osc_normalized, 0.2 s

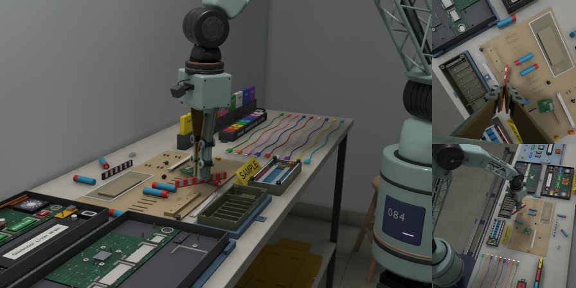R 692 -224 897, -1 -3 -100, -15 -99 3, 5. Base. Camera 1403 696 1299, -61 -74 -28, -78 63 2

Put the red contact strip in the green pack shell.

[0.078, 0.249, 0.007, 0.001, -0.009, 0.424, 1.00, 0.000, 0.000, 0.000]
